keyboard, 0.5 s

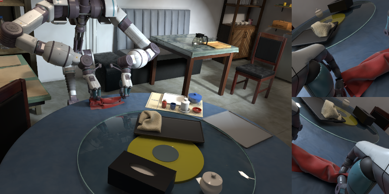R -253 753 1474, 9 100 2, 45 -2 -89, 0, tips 24 48 134, 27 68 136, 9 56 79. L -88 759 1549, -13 99 -7, -46 0 89, 0, tips 24 -43 133, 28 -71 134, 9 -55 79. Base. Camera 794, 4 43 90, 100 -9 0

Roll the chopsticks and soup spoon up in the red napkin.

R> a9 f2 w12 q3 L> a14 f2 w20 q2
